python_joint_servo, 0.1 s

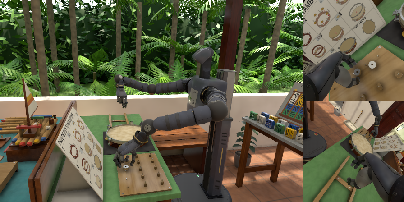R joints 72 33 -46 61 97 -103 -74, 596 -225 128, 0 0 -100, -20 98 0, 38, tips 15 20 124, 24 73 125, 6 73 125, -10 40 66, -22 39 59. L joints 103 66 -120 85 82 -37 24, 610 440 32, 0 0 -100, -100 3 0, 40, tips 15 -19 124, 24 -75 126, 6 -74 126, -10 -40 66, -21 -39 60. Torso joints 606. Base. Camera 652 1300 581, -17 -95 -26, -99 17 4
right.servo_j([1.263, 0.574, -0.809, 1.066, 1.691, -1.804, -1.285])
right.gripper.move(0.038)
right.move_thumb(0.015, 0.020, 0.124)
right.move_index(0.024, 0.073, 0.125)
right.move_middle(0.006, 0.073, 0.125)
right.move_ring(-0.010, 0.040, 0.066)
right.move_little(-0.022, 0.039, 0.059)
left.servo_j([1.794, 1.160, -2.102, 1.485, 1.435, -0.642, 0.411])
left.gripper.move(0.040)
left.move_thumb(0.015, -0.019, 0.124)
left.move_index(0.024, -0.075, 0.126)
left.move_middle(0.006, -0.074, 0.126)
left.move_ring(-0.010, -0.040, 0.066)
left.move_little(-0.021, -0.039, 0.060)
torso.move(0.606)
base.move(0.000, 0.000, 0.000)

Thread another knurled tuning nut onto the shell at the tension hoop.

right.servo_j([1.263, 0.575, -0.809, 1.067, 1.691, -1.804, -1.285])
right.move_middle(0.006, 0.074, 0.125)
right.move_ring(-0.010, 0.040, 0.067)
right.move_little(-0.021, 0.039, 0.059)
left.servo_j([1.795, 1.152, -2.136, 1.483, 1.429, -0.610, 0.426])
left.move_little(-0.021, -0.039, 0.059)
